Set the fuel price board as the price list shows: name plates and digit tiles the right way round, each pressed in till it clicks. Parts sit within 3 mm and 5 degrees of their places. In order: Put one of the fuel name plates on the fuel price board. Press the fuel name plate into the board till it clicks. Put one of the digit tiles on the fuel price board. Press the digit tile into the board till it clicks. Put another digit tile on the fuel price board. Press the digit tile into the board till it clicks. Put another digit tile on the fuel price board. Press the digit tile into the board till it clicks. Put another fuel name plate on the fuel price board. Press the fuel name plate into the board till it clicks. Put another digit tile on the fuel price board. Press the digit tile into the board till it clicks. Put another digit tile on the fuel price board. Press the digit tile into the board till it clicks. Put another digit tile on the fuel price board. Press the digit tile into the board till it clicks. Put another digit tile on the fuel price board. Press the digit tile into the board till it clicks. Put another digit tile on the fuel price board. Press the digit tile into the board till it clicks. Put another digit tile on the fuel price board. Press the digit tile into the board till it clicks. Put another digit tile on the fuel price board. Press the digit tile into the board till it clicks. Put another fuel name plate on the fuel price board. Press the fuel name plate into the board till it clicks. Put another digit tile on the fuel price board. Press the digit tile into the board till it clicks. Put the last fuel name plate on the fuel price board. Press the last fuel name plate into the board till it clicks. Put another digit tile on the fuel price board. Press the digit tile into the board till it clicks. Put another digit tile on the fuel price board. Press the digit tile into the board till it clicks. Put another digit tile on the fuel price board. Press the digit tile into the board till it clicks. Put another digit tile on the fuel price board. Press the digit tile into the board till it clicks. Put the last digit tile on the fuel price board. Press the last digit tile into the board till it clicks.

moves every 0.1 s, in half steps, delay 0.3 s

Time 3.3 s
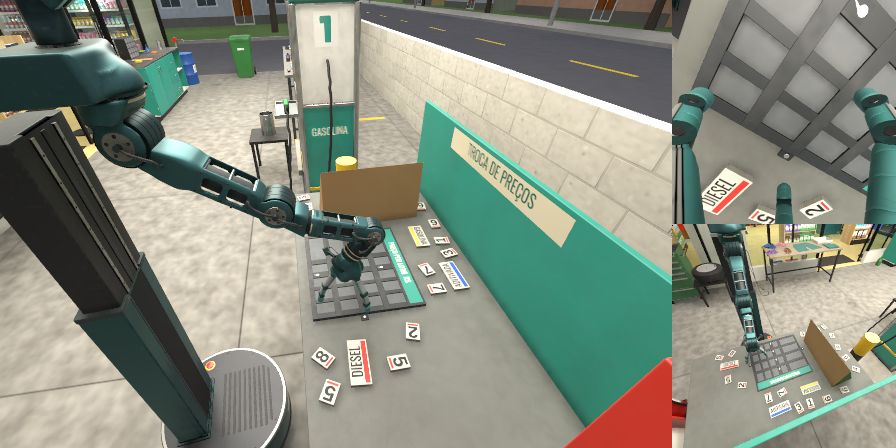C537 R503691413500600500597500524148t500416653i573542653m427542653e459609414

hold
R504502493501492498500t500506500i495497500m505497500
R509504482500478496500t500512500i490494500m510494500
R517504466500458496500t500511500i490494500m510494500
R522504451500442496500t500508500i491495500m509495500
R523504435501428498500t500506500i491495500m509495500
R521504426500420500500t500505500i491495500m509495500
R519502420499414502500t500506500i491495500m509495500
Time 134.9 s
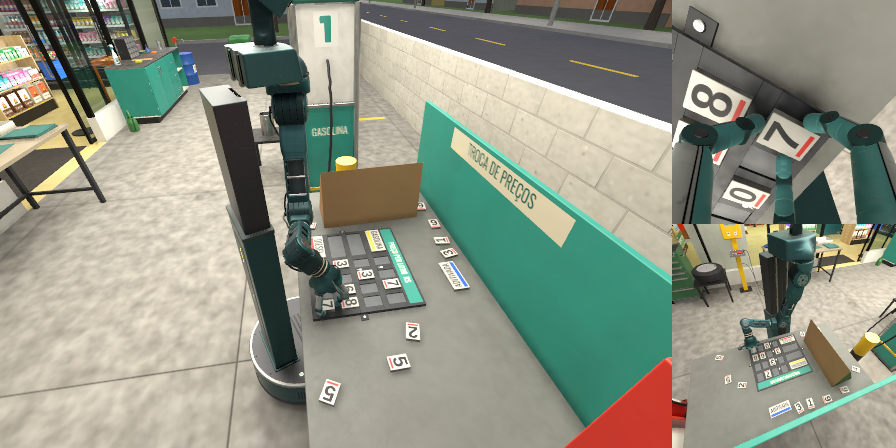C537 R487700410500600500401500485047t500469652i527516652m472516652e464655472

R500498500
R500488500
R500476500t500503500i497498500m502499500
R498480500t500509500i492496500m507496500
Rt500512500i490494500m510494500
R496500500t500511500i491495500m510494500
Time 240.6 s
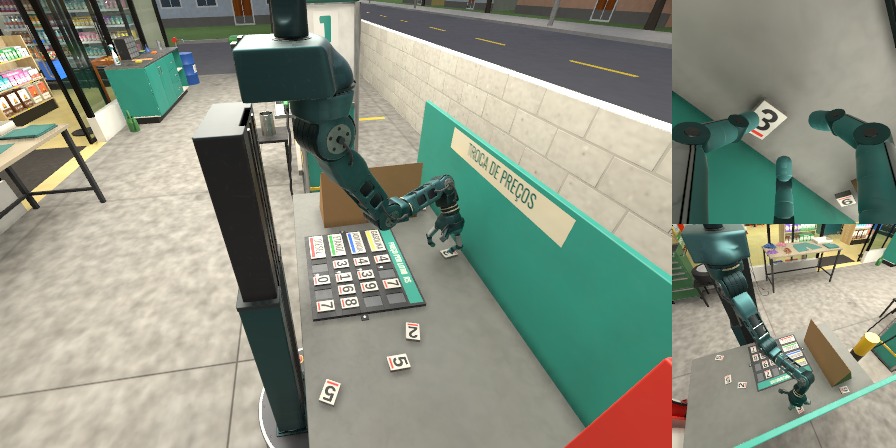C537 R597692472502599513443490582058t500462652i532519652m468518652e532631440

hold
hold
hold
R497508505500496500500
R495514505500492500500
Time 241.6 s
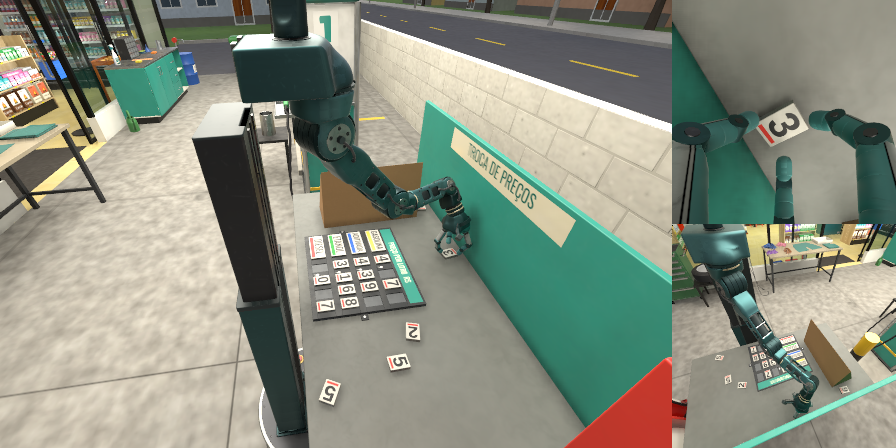C537 R601698472500600500425500566058t500462652i532519652m468518652e536626445

R500506500
hold
Rt500502500i498499500m502499500
Rt500508500i493496500m504498500
Rt500510500i496497500m504498500
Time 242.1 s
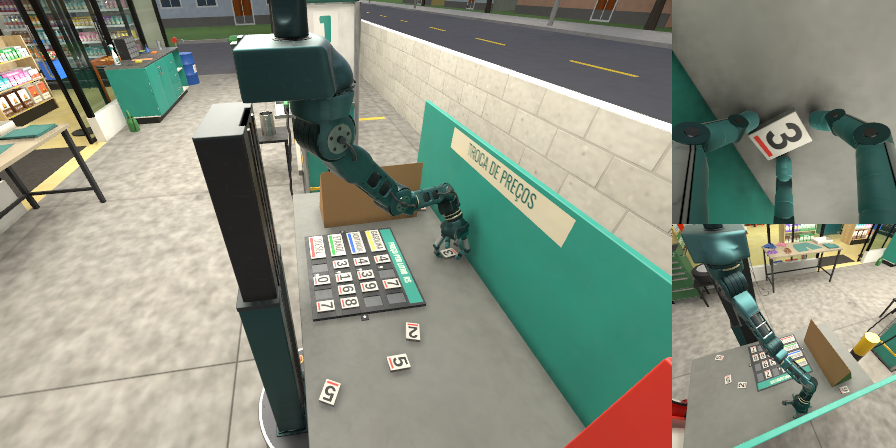C537 R601703472500600500425500566058t500462652i532519652m468518652e538624446

Rt500504500i496497500m504498500
Ri496498500m504498500
Rt500502499i496498499m503498499
Rt500506498i493496497m507496497
Rt500507498
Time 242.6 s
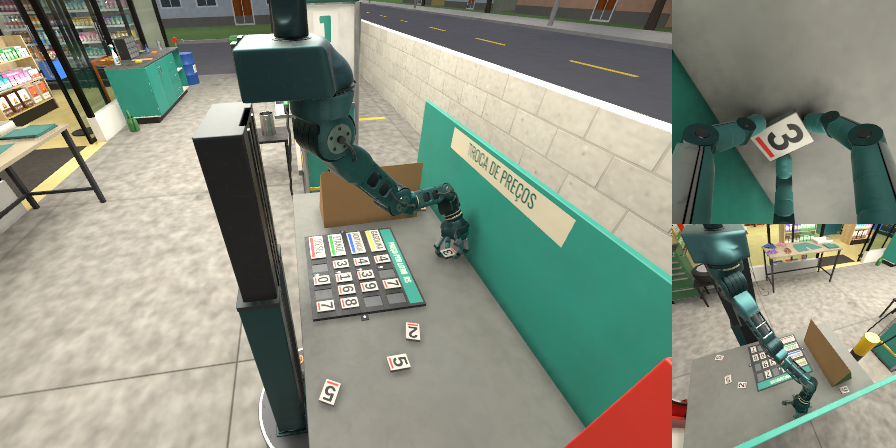C537 R601703472500600500425500566047t500470652i528516653m471516653e538624446

R500498500m506496498
R500490500
R500478500
R500466500
R500460500
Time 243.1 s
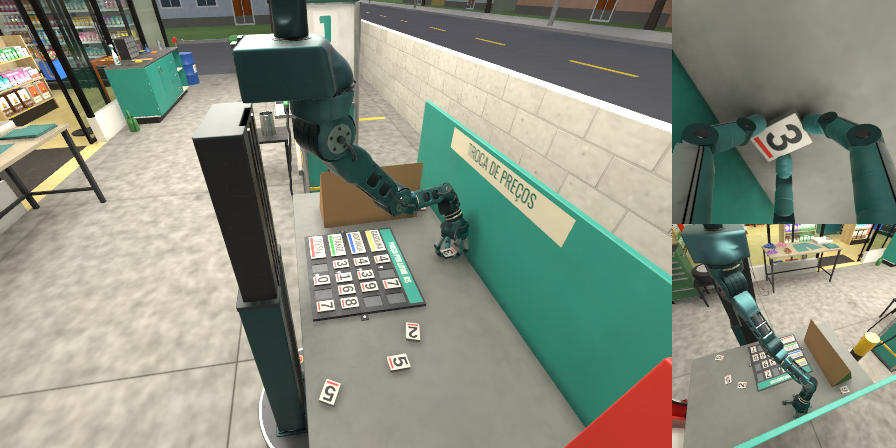C537 R601703472500600500425500566044t500471652i526515652m473516652e538624446

R500472500
hold
R498500499
hold
hold
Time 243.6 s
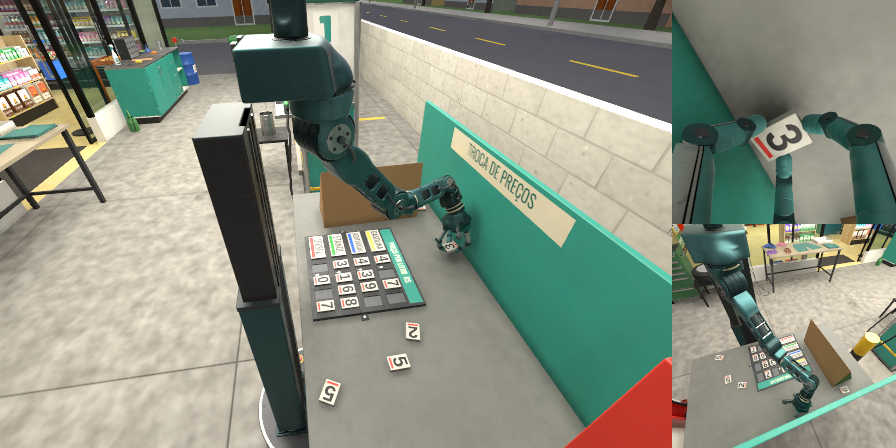C537 R601695472500600500425500566044t500471652i526515652m473516652e536626445

R492496502502506499500i495496498m505495498
R478490504506516498500i495496498m505495498
R453484508512534499500i495496498m505495498
R428478510520552497500i495496498m505495498
R407480509530564496500i495496498m505495498
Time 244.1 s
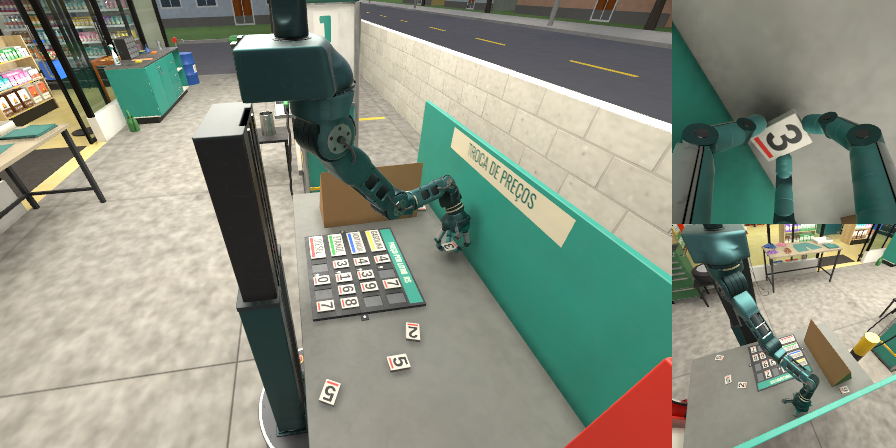C537 R600695472500600501427499568044t500471652i526515652m473516652e535627444

R395484509540568494500i495496498m505495498
R390492508546568492500i496496498m505495498
R390498508547566492500i496496498m505495498
R390502508548564496500i496496498m505495498
R392502507547562498500i496495499m505495499
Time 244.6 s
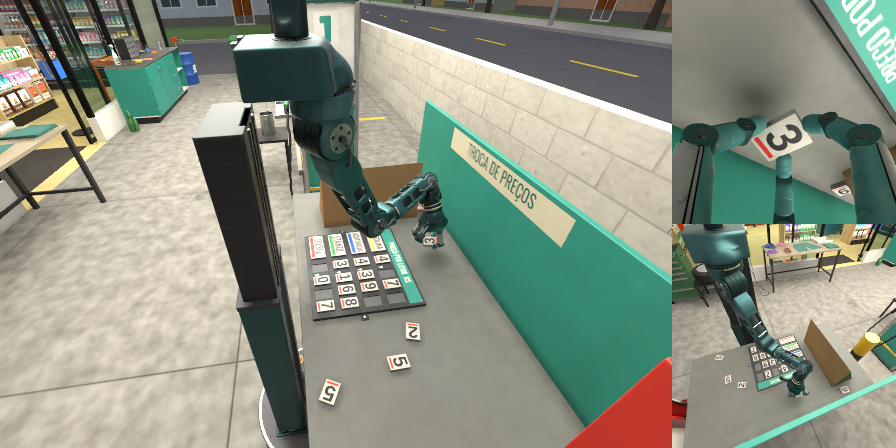C537 R580690475511597524467481593044t500471652i526515652m473516652e521637436

R396500506542560504500i496495499m505495498
R398498506539560506500i496495499m505495498
R402498503533560514500i496495498m505495498
R403498502530558519500i496495498m505495498
R406498504525556525500i496495498m505495498
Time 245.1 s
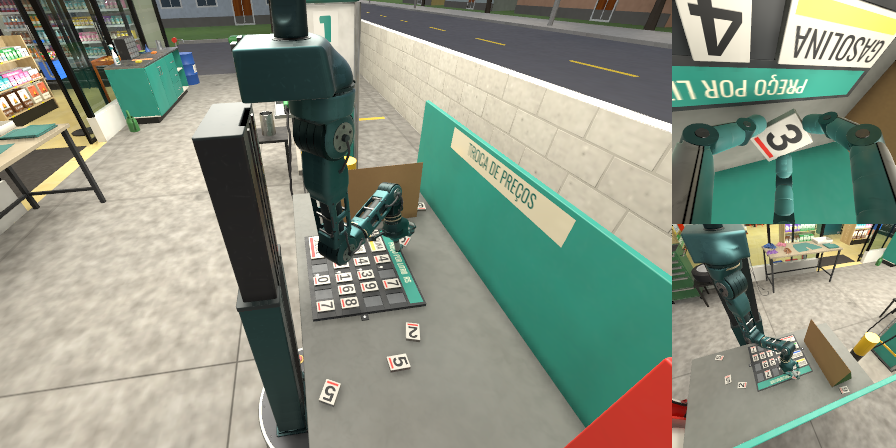C537 R553690478535582546517446583044t500471652i526515652m473516652e497646418

R403498502520556528500t500506498i496495498m505495498
R403498502513554534500i496495498m504494498
R399500501508554537500i496495499m504494498
R395502502500552541500i496495499m504494498
R391504501494552547500i496495499m505494498
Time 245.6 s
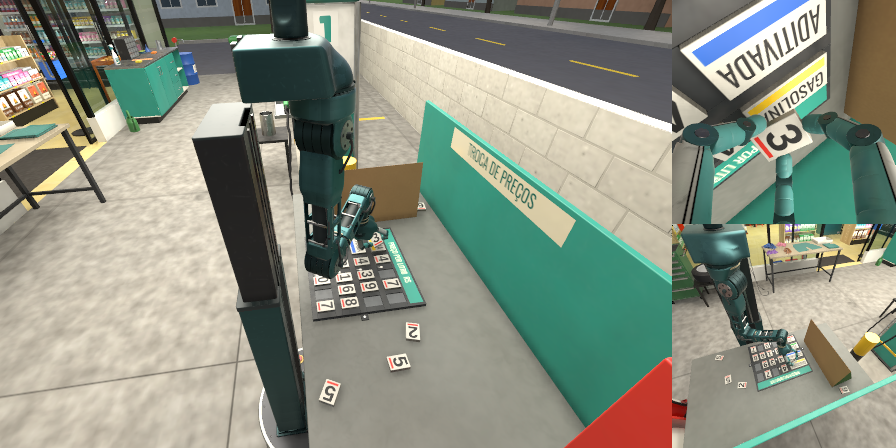C537 R529689478544579542562439549044t500471652i526515652m473516652e488646404

R388506500484550552500i496495498m504494498
R386510500477546554500i496495498m504494498
R397510500473538548500i496495498m504494498
R413508500476530541500i496495498m504494498
R436504500481520532500i497495498m504494498
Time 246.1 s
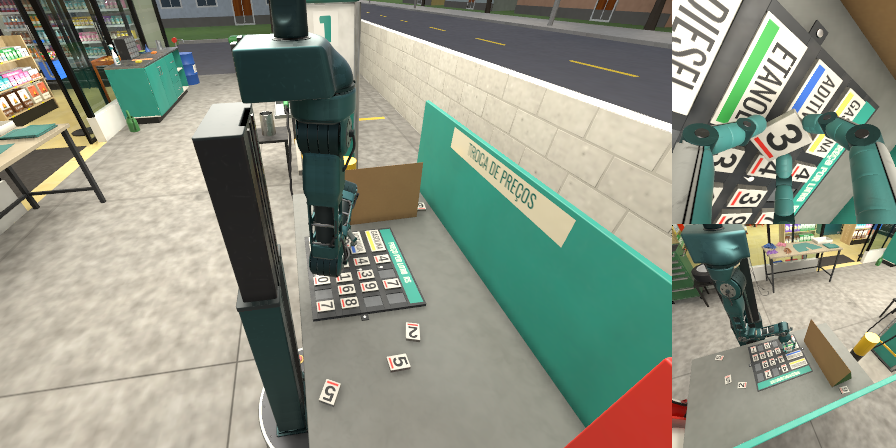C537 R501690477526594520595471514044t500471652i526515652m473516652e490646404

R456502499487512522500i497495498m504494498
R477500500493506512500i497495498m504494498
Ri497495499m504494498
R501500502i497495499m504494498
Ri497495499m504494498
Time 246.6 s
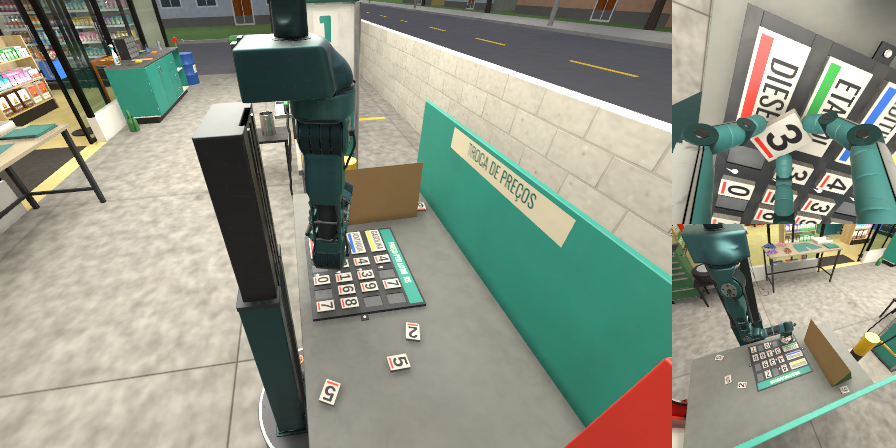C537 R483692476501600500600499497044t500471652i526515652m473516652e491646411

Ri496495499m504494499
Ri497495499m504494499
Ri497495498m504494498 B498500496
Ri497495498m504494498 B493500486
Ri497495499m504494498 B485500470
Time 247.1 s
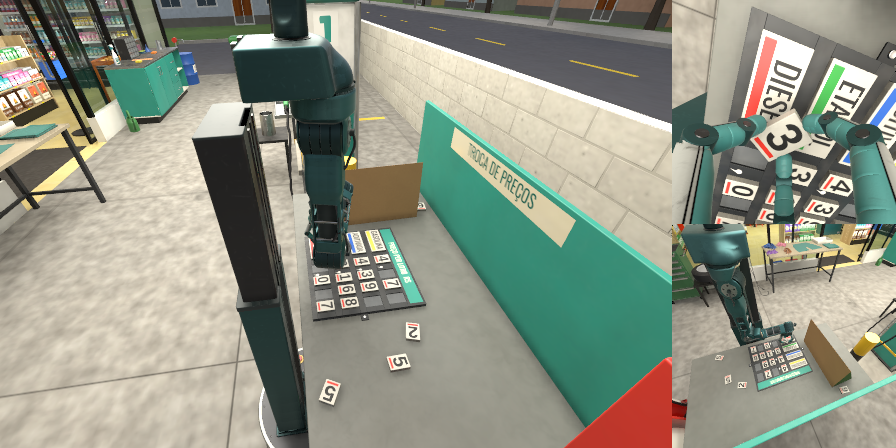C537 R483692476500600500600500497044t500471652i526515652m473516652e491646411

Ri497495499m504494498 B477501454
Ri497495499m504494498 B471502440
Ri497495498m504494498 B466502431
R499500498i497495498m504494498 B463503426
Ri497495498m504494498 B461503423
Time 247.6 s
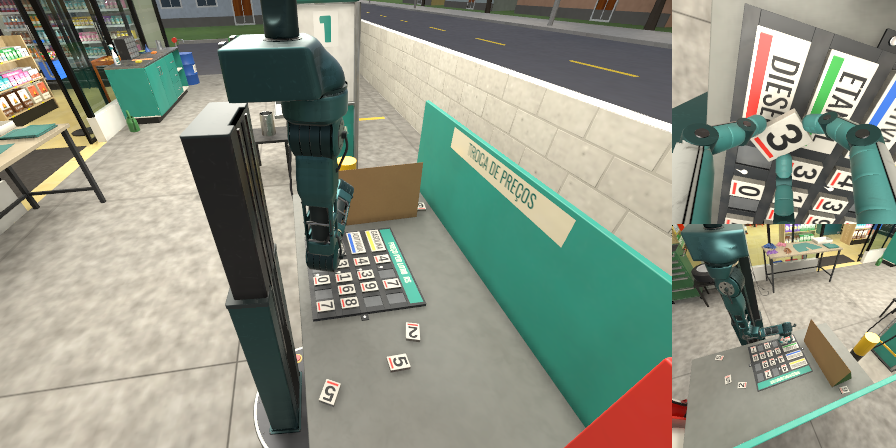C537 R482692474499600500599501488044t500471652i526515652m473516652e486646409

Ri497495499m504494498 B462503424
Ri497495499m504494498 B464502431
Ri497495499m504494498 B469502439
R501500502i497495499m504494498 B475502450
Ri497495498m504494498 B482501463
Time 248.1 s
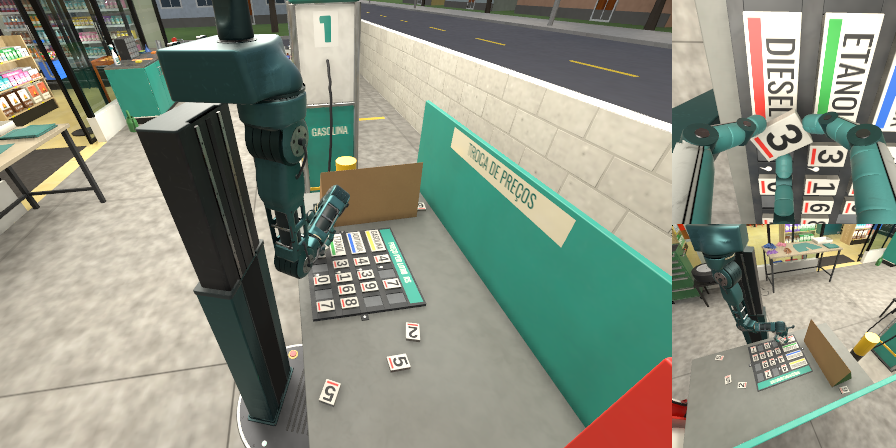C537 R480692469500600500593500462044t500471652i526515652m473516652e467646405

Ri497495498m504494498 B490501481
R503500500i497495498m504494498 B496500491
Ri497495499m504494498 B499500487
Ri497495499m504494498 B499500473
Ri497495499m504494498 B499501456
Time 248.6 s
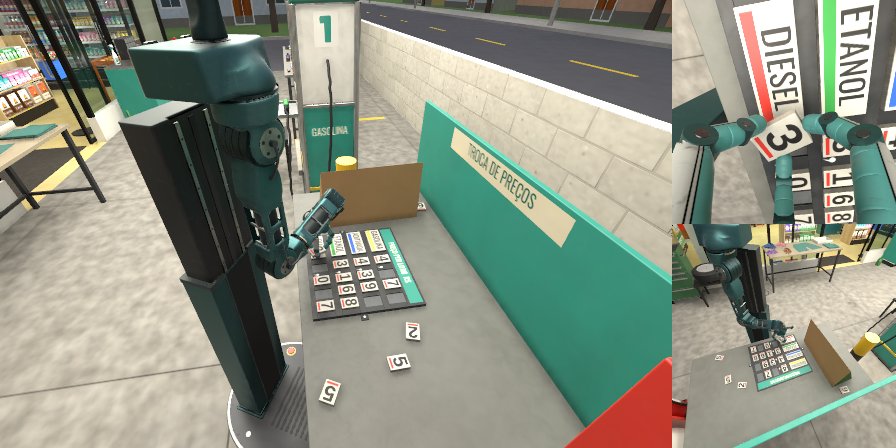C537 R478692467500600500587500450044t500471652i526515652m473516652e455646405

Ri497495499m504494498 B498501443
Ri497495499m504494498 B498501433
R501500498500502500500i497495499m504494499 B497501427
Ri497495499m504494499 B497501423
Ri497495498m504494498 B497501422
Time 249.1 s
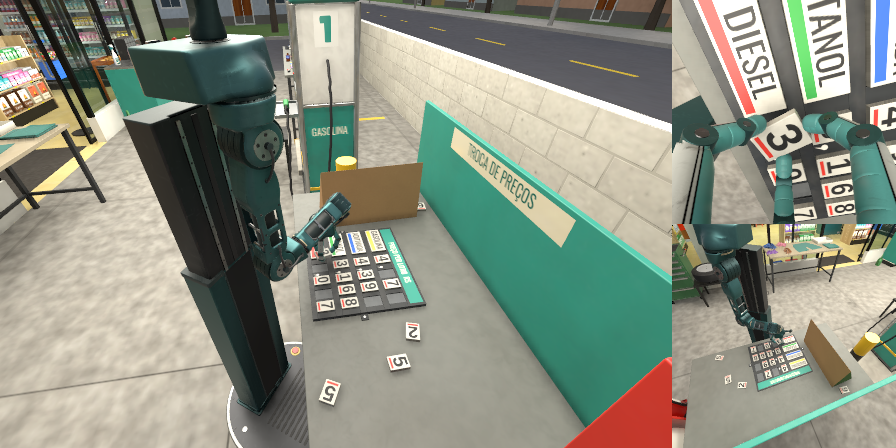C537 R484692461500600500579500439044t500471652i526515652m473516652e454646404

Ri497495498m504494498 B497501425
Ri497495499m504494498 B497501432
Ri497495499m504494498 B498501441
Ri497495499m504494498 B499501453
Ri497495498m504494498 B499501467
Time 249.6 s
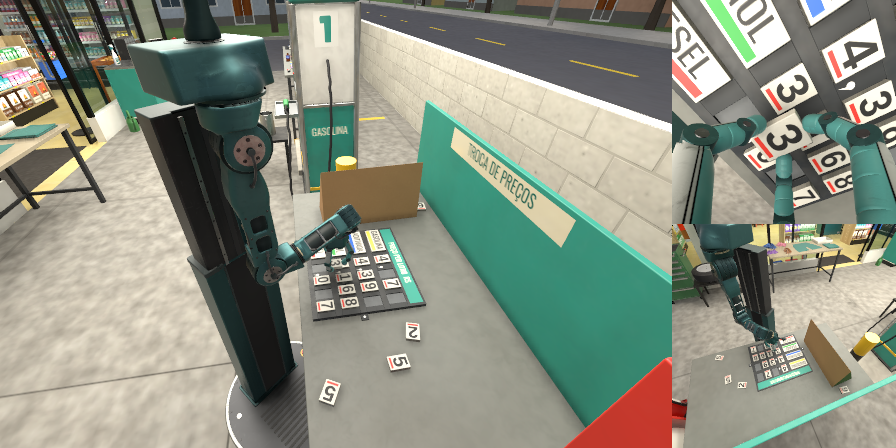C537 R494692447500600500559500419044t500471652i526515652m473516652e449646400

R499500502i497495498m504494498 B499501483
Ri497495498m504494498
Ri497495499m504494498
Ri497495499m504494498
R500500500500498500500i497495499m504494498
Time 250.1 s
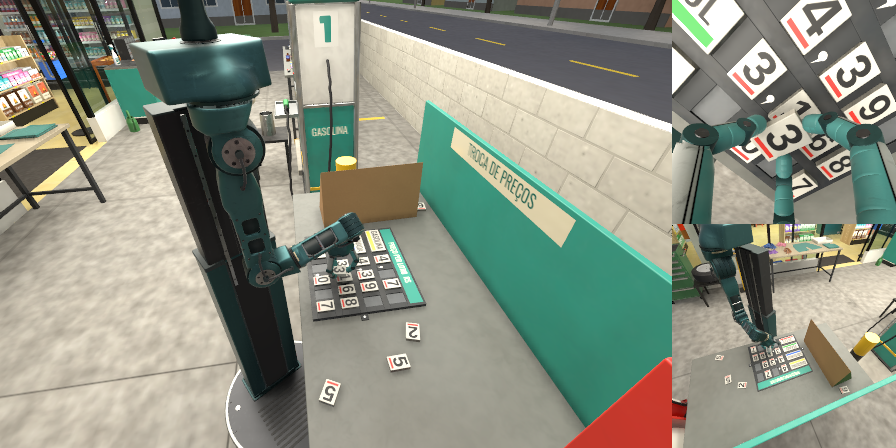C537 R497692440500600500549500413044t500471652i526515652m473516652e446646399

Ri497495499m504494498
Ri497495499m504494498
Ri497495499m504494499
Ri497495498m504494498
Ri497495498m504494498
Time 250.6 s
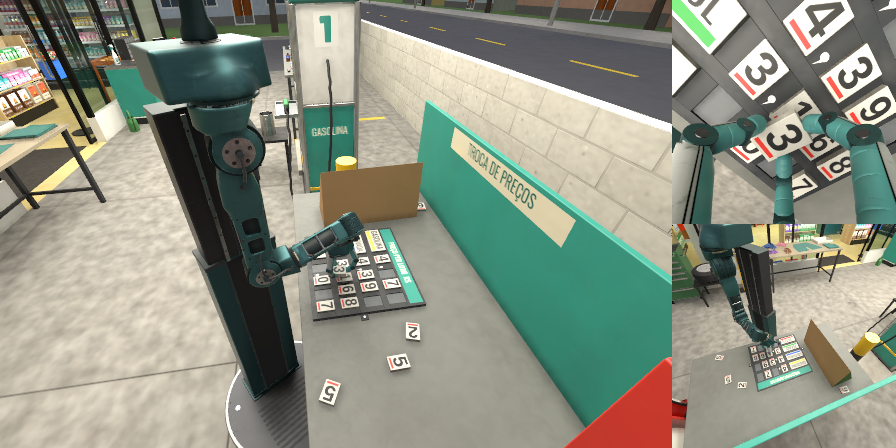C537 R497692440500600500549500413044t500471652i526515652m473516652e446646399

Ri497495499m504494498
R498500501i497495499m504494498 B500500500
R486500512500496500500i497495499m504494498
R472502525500492500500i497495498m504494498
R455504538499488502500i497495498m504494498
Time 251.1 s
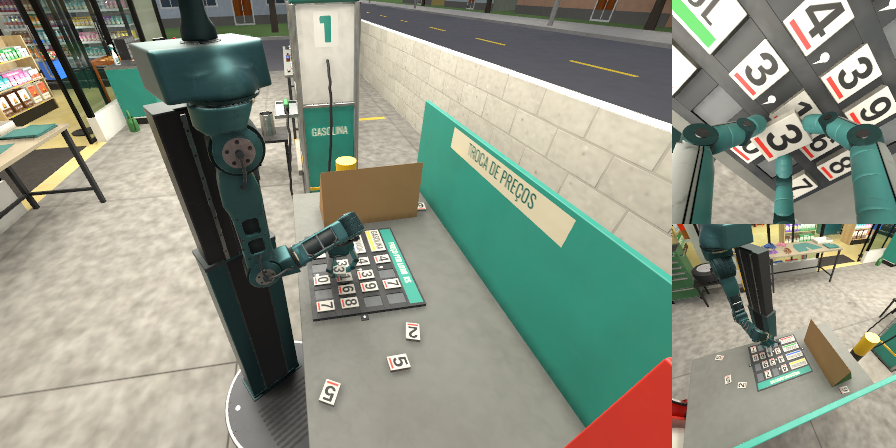C537 R497692440500600500549500413044t500471652i526515652m473516652e446646399

R444508546499486502500i497495498m504494498
R444516546500486500500i497495499m504494498
R450522541502488501500i497495499m504494498
R463520531502492501500i497495499m504494498
R475512520502494501500i497495499m504494498
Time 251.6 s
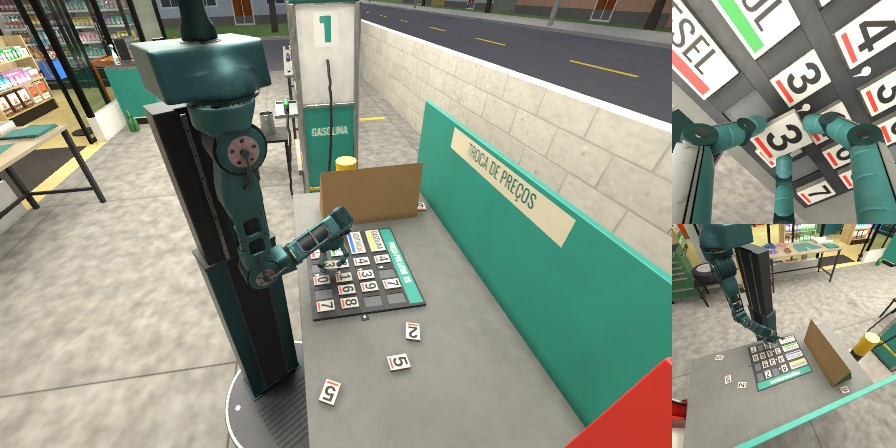C537 R487693449500600499557500418044t500471652i526515652m473516652e445646398

R489506509i497495499m504494499
Ri497495499m504494499
Ri497495498m504494498
Rt500507498i497495499m504494498
R500502500i497495499m504494498
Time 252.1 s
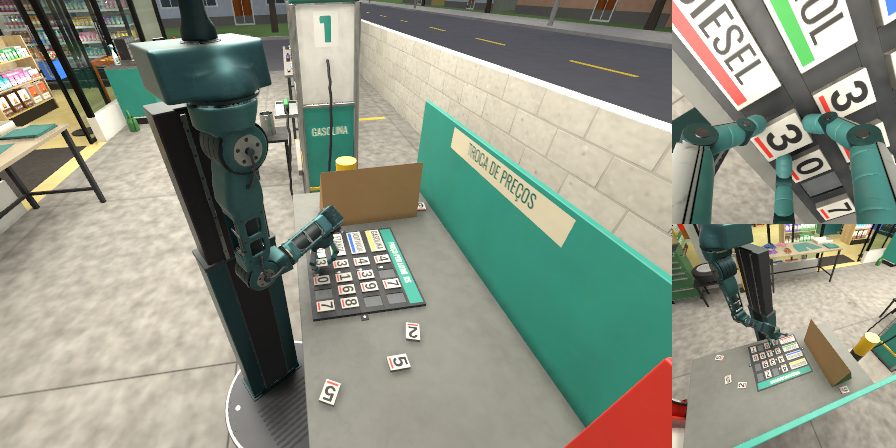C537 R480697455500600500562500421044t500471652i526515652m473516652e444646396

R500510500t500506498i497495499m504494498
R500518500i497495498m504494498
R500516500i497495498m504494498
R500512500t500504499i498496499m503496499
Rt500501500i499499500m501499500
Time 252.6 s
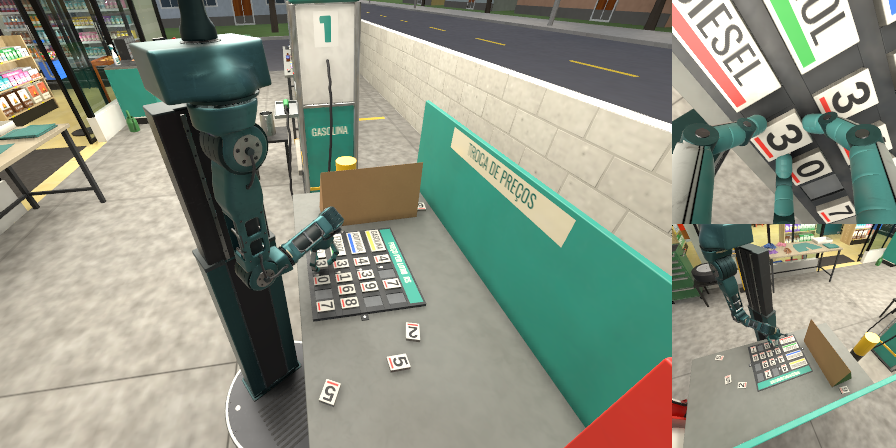C537 R480698455500600500562500421044t500471652i526515652m473516652e443646396

Rt500499500i501500500m499500500
Rt500499500i501501500m499501500
Rt500498500i502501500m498501500
Rt500498500i502501500m498501500
Ri502501500
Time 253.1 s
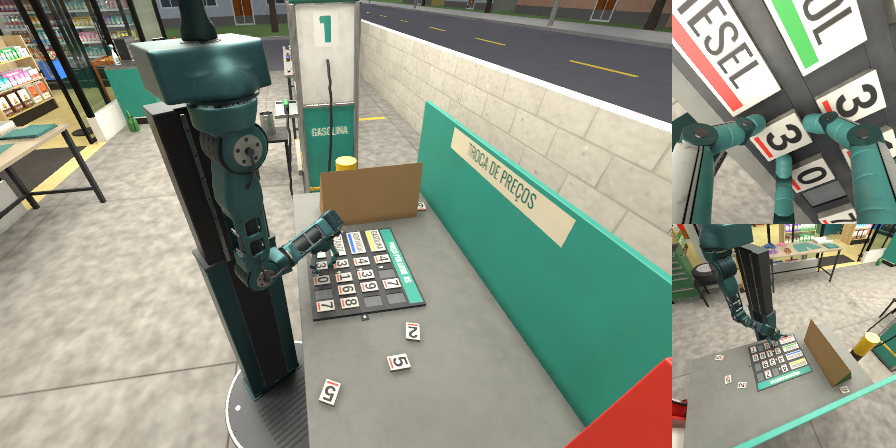C537 R480700455500600500562500421046t500469652i527515652m472516652e443646396

Rt500498500i502501500
R500496500t500498500
R500484500
R500476500t500503500i497498500m503498500
R499482498t500509500i492495500m508495500
R497494497t500512500i490494500m510494500
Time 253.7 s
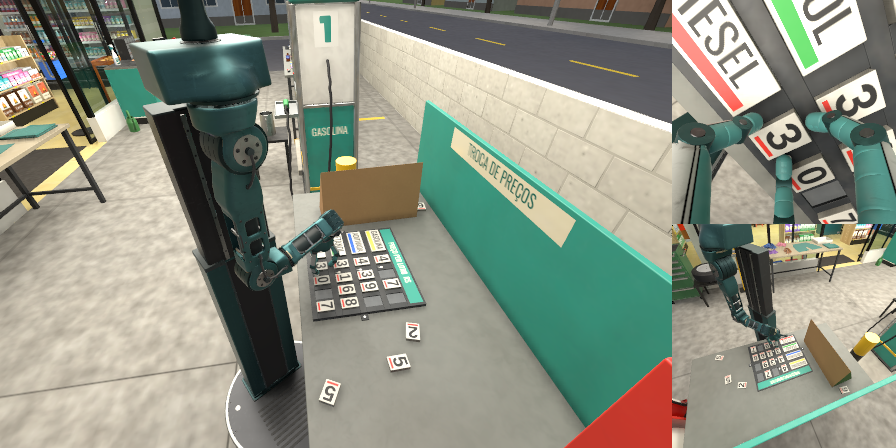C537 R480700455500600500562500421052t500466652i530517652m470518653e443646396

Rt500510500i491495500m510494500
R496500499t500503499i495497498m505497498
R498500499t500501500i498499500m502499500
R500502500t500501500i499499500m502499500
Rt500505498i495497498m506497498
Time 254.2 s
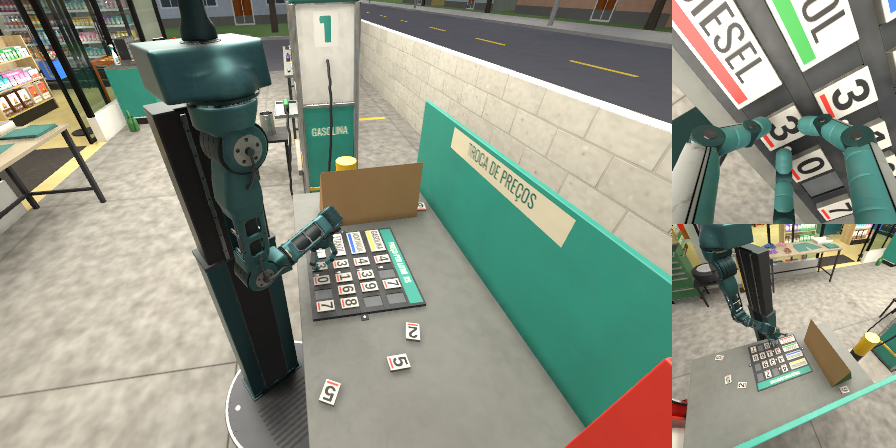C537 R480697454500600500562500421031t500477652i521512653m479512653e443646395

R500504500t500501500i499500500m501500500
R500508500t500503499i496498498m504498498
R500514500t500499501i501501501m498501501
R500520500t500501500i498499500m502499500
R501522498t500497501i503502501m497502501
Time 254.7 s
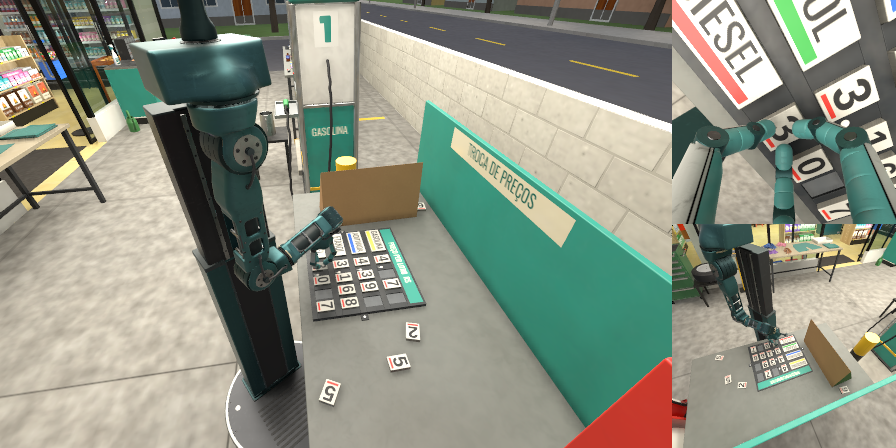C537 R480697454500600500562500421020t500481651i516509651m484509651e443646395

R499522498t500501500i499499500m502499500
R498520499498500499500t500503500i496498499m504498499
hold
R501520498t500502500
R502514494t500500501i499500500
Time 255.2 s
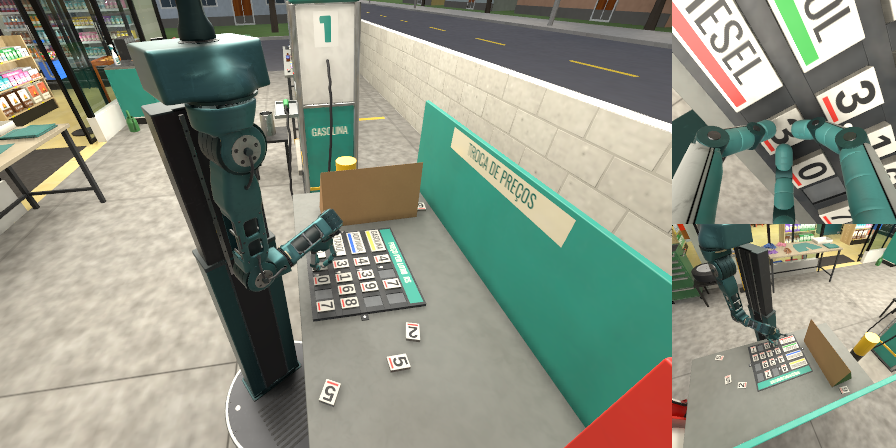C537 R480699454500600501562501421019t500482651i515509650m485509650e443646395

R504496495t500493502i505503502m495503502
R507478490497498497500t500484503i514508503m485508503
R518466474500490485500t500480502i519511502m481511502
R531466453503480470500t500485501i515509501m485509501
R546470430504466453500
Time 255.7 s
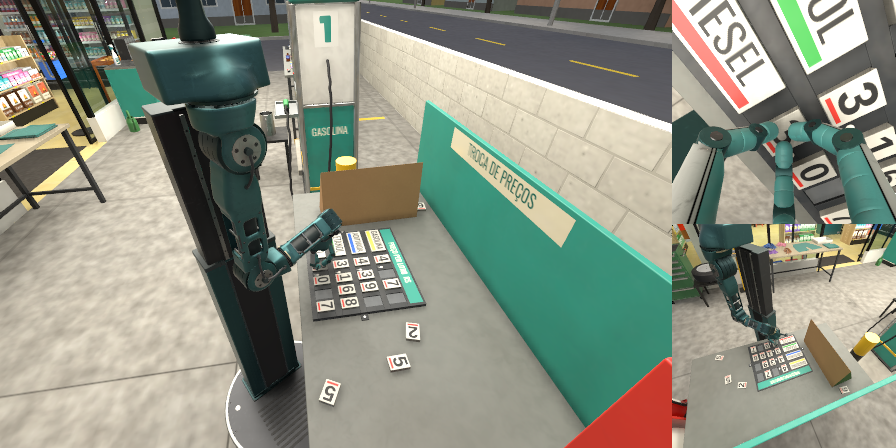C537 R480699454500600501562501421014t500483650i513508650m487507650e443646395

R555472416499458441500
R560478412491456439500
R560486414485456441500
R559492416478456447500
R557496417472454454500
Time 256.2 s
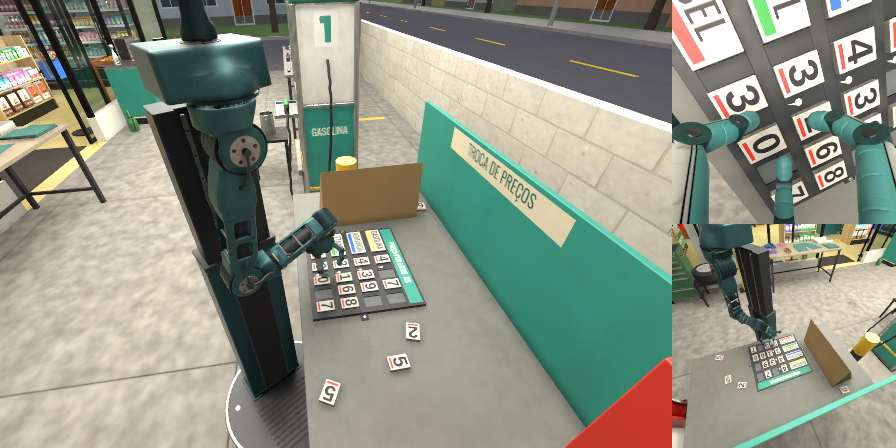C537 R490691441529596506574481436057t500463653i532518652m468518652e433645389

R555496414467454465500
R556498413461454476500
R555500410458454487500
R551502409454454499500
R541502408456454507500
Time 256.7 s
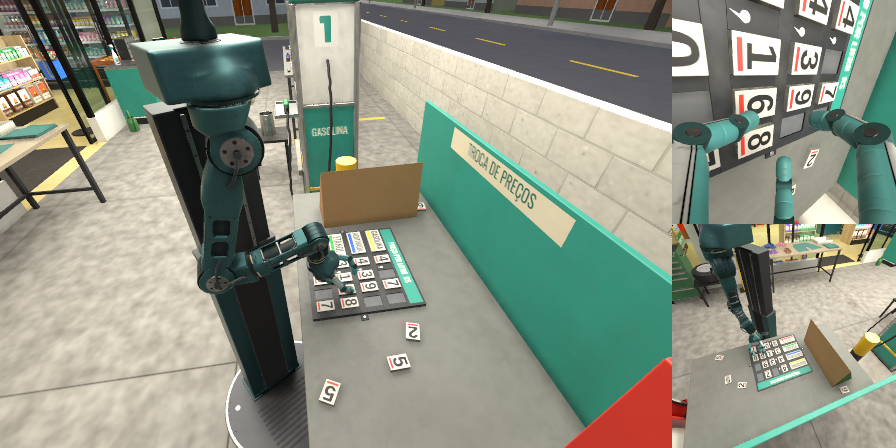C537 R505688420563577509576440475058t500462653i532519652m468519652e420642391

R527504406461454511500
R509504402468454515500
R491506399472456517500
R475504396474458517500
R461506396473458521500
